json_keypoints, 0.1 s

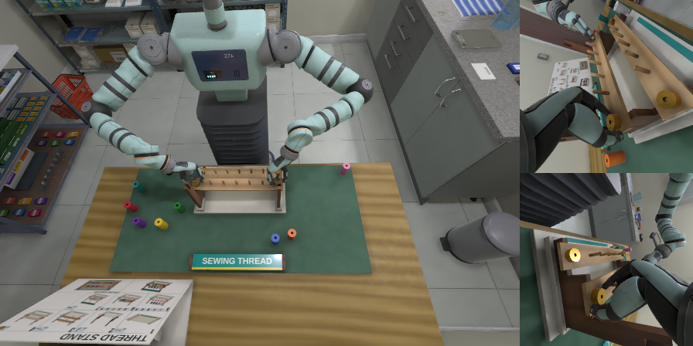R 443 -107 134, 39 17 -90, -42 91 -1, 20, tips 12 17 104, 13 61 106, 5 37 62. L 447 201 133, 39 15 -91, -35 94 0, 19, tips 13 -17 105, 12 -61 106, 5 -37 62. Base. Camera 830 178 913, -48 -5 -88, -1 100 -5
{"right": {"points": [396.6, -128.3, 242.5, 451.5, -125.2, 134.0, 434.8, -89.4, 133.8], "thumb": [12.4, 16.9, 104.1], "index": [12.5, 61.2, 105.7], "middle": [5.5, 36.9, 61.9]}, "left": {"points": [400.2, 183.5, 242.5, 440.2, 219.7, 133.5, 454.1, 182.8, 133.4], "thumb": [13.0, -17.1, 104.6], "index": [12.4, -61.2, 105.6], "middle": [5.5, -36.9, 61.8]}, "base": [0.0, 0.0, 0.000]}

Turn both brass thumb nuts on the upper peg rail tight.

{"right": {"points": [399.2, -133.3, 243.2, 453.3, -124.1, 134.6, 432.6, -90.4, 134.4], "thumb": [12.6, 16.7, 104.1], "index": [12.4, 60.9, 105.7], "middle": [5.5, 36.9, 62.1]}, "left": {"points": [400.3, 183.5, 242.4, 440.2, 219.7, 133.4, 454.2, 182.6, 133.4], "thumb": [12.7, -16.5, 104.5], "index": [12.3, -61.0, 105.1], "middle": [5.4, -37.1, 61.6]}, "base": [-0.1, 0.0, 0.000]}
